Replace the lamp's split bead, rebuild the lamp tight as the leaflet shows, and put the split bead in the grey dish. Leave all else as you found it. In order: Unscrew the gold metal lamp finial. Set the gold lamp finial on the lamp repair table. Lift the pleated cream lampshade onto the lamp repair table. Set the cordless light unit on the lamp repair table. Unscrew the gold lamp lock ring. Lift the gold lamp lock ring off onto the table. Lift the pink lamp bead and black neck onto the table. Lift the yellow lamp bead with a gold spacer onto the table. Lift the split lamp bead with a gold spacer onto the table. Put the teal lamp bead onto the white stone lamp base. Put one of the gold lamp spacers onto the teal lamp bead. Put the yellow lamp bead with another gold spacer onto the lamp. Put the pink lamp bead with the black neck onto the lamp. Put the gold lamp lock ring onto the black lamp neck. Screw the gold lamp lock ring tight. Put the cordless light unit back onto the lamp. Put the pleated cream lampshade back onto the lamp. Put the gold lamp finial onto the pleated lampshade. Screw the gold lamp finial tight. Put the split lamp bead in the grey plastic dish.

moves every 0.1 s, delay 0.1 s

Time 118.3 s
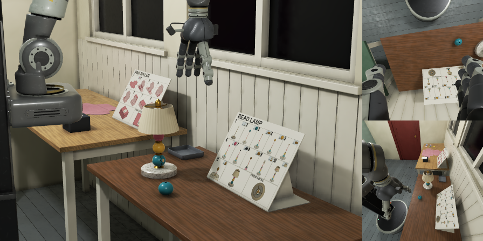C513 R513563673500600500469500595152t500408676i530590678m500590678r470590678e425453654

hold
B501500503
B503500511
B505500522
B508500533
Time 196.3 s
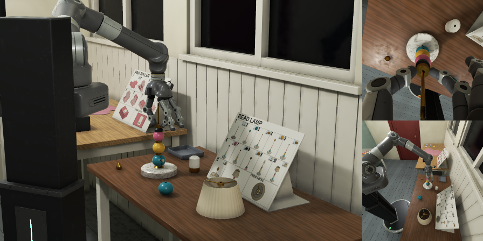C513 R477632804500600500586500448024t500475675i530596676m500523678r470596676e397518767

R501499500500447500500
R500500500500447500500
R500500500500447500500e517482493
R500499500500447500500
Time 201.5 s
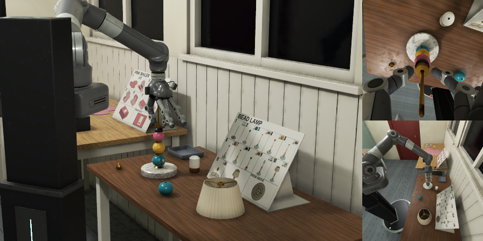C513 R477632803500600500557500418036t500469676i530624657m500529678r470623659e400514767

R500501500500553499500
R500500499500553500500
R500500500500552500500e488524503
R501500500500552500500
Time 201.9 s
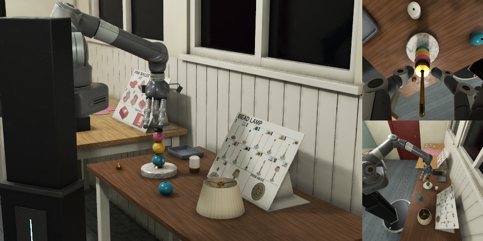C513 R477631804500600500478500403036t500469676i530624657m500529678r470623659e393524768

R500500500500550500500
R500500500500546500500e491521501
R500501499500542500500t500503500m500497500
R500501500500526500500t500505500m500495500
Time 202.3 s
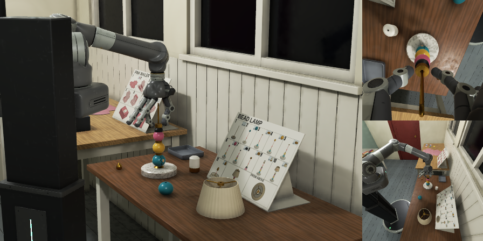C513 R477632804500600500413500452036t500469676i530624657m500529678r470623659e388537769

R500500500500509500500m500495500
Rt500505500m500495500
Rt500499500m500495500
Rt500503499i500499501m500496499r500501499
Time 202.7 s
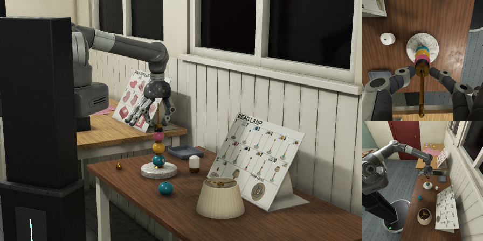C513 R477632804500600500409500459027t500472676i530624657m500523679r470623659e388537769

Rt500507498i500495505m500491497r500498502
R501500500500498500500t500511496i500493506m500487494r500493505
R501500500500483500500i500493506m500487495r500491507
R500500499500464500500t500511497i500492506m500486495r500491507
R500499499500454500500i500492506r500495504e507480499
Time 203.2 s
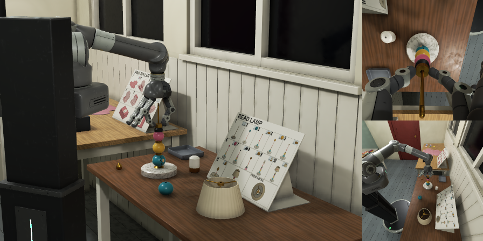C513 R477632804500600500419500442024t500474675i530618663m500522678r470612667e389533769

R500499500500451500500i500492506r500498501
R500499500500449500500t500510497i500492505e509479498
R500499500500447500500i500492505r500499500
R500499500500447500500i500493504m500485495r500496503
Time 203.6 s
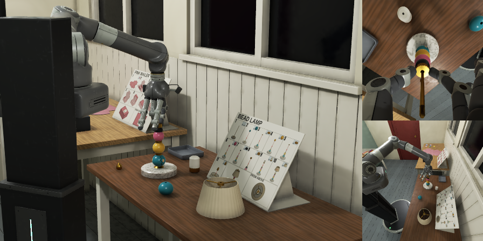C513 R477632804500600500473500404024t500475676i530610669m500522678r470608670e392526769

R500499500500447500500i500493504r500494504
R500499500500447500500e513479496
R500499500500447500500i500495502r500500499
R499500500500447500500r500502499
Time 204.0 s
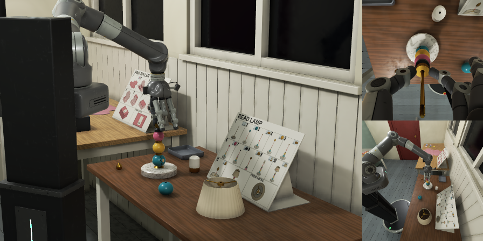C513 R477632804500600500553500415024t500475676i530601674m500522678r470604673e398516767

R499500500500447500500i500497501r500500499
R500499500500447500500i500496502r500497502e517482494
R499499500500448501500r500499500
R499499500500448500500r500497501
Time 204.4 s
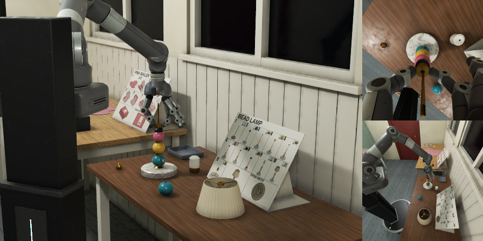C513 R477632804500600500600500493024t500475676i530596676m500523678r470603673e408505763

R500499500500447500500
R499499500500447500500r500496502
R499500500500447500500r500495502e520487492
R499500500499447500500
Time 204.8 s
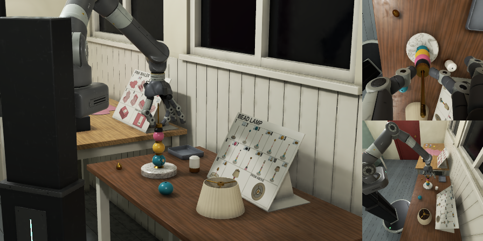C513 R477632804500600500579499561024t500475676i530595677m500523678r470600674e415498760

R499499500499447500500
R499499500500447501500r500498501
R499500499500447501500
R499500499500447500500e519493491
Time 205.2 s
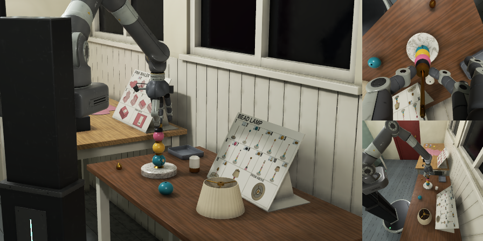C513 R477631804500600500507500600024t500475676i530594677m500523678r470596676e425493756

R499499499500447500500
R499499499499448500500
R499500499499448500500
R499500499500447500500e519496491
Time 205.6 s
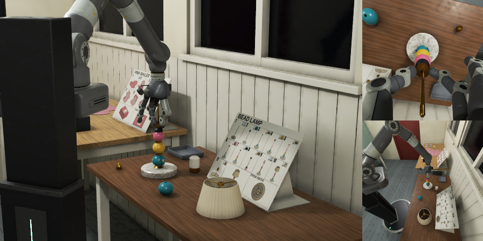C513 R477631804500600500431500573024t500475676i530594677m500523678r470595676e434490751

R499499499500447501500
R499499499500447501500
R500500499500448500500
R500500499500450500500
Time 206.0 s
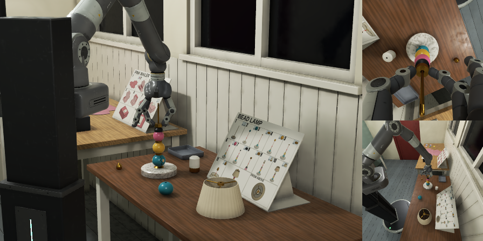C513 R477631804500600500400500497024t500474676i530594677m500522678r470595676e443489747

R500500499500453500500t500509497m500487495e523501488
R500500499500467500500t500504499m500494498e522501489
R500499500500487500500t500499500m500501500
Rt500498500m500502500
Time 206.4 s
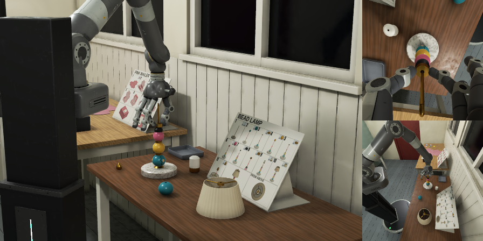C513 R477631804500600500424500435025t500474676i530594677m500522678r470595676e453489742

Rt500497500m500503500e504501497
Rt500496500m500503500
R501500499t500496500m500504500
Rt500498500i500511494r500511494
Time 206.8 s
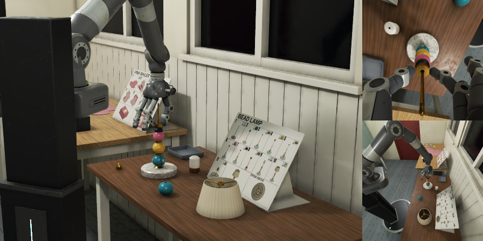C513 R477631804500600500425500434031t500471676i530594677m500525678r470595676e454489741

Rt500499500i500517491r500517491
R500500500500516500500i500517490r500517490
R500500500500538500500i500516489m500501500r500516489
R500500500500550500500i500514490r500514489
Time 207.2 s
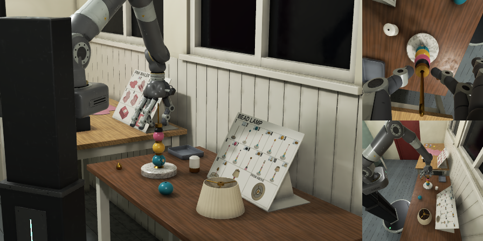C513 R477631804500600500418500442036t500469676i530609669m500528678r470609669e453489742

R499500500500553500500i500512491r500511491e480499511
R500500500500553500500r500507494
R500500500500553500500i500503497
R500500499500553500500r500502499
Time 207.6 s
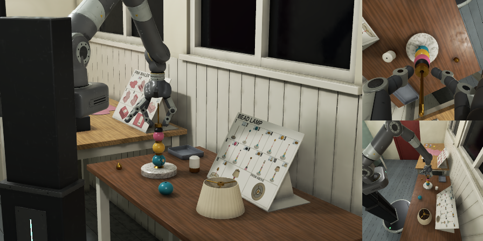C513 R477631804500600500404500530036t500469676i530624658m500529678r470623658e444489747

R500500499500552500500
R500500500500552500500i500504496e477504511
R500500500500552500500i500505496
R500500500500553500500
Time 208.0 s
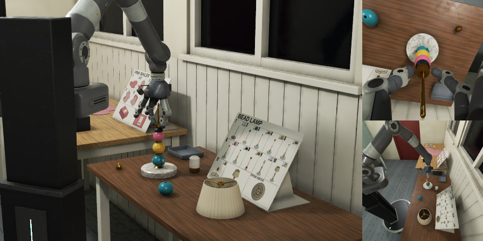C513 R477631804500600500457500590036t500469676i530621660m500529678r470625657e434490751

R501500500499553500500
R500500500499553500500i500501499
R499500500500552500500
R499500499500552500500e476510510
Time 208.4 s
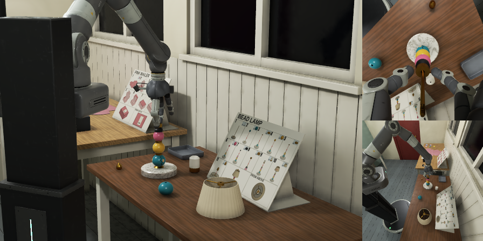C513 R477631804500600500529500596036t500469676i530625656m500529678r470625657e428492755

R500500499500553500500
R500500501500553499500
R500501500500552499500
R500501500500552500500
